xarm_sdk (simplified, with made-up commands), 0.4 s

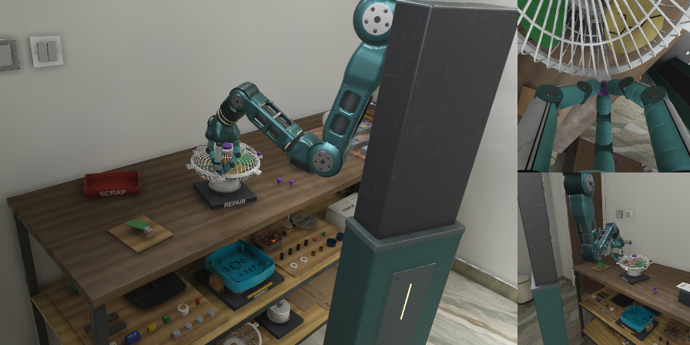R 380 239 975, 0 0 -100, -88 -47 0, 8, tips 0 -13 151, 10 6 152, -10 6 152. Base. Camera -706 627 1530, 81 -38 -44, -39 -92 7
arm.set_servo_cartesian([379.8, 239.1, 975.1, -179.8, -0.1, -62.0])
arm.set_gripper_position(46)
arm.move_thumb(0.0, -13.4, 151.5)
arm.move_index(10.5, 6.0, 151.7)
arm.move_middle(-9.8, 5.6, 151.6)
base.move(0.0, 0.0, 0.0)

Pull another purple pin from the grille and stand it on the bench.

arm.set_servo_cartesian([379.1, 238.7, 976.2, -179.9, -0.1, -62.0])
arm.set_gripper_position(52)
arm.move_thumb(0.0, 6.0, 140.6)
arm.move_index(-14.3, -8.2, 132.9)
arm.move_middle(14.1, -8.7, 133.7)
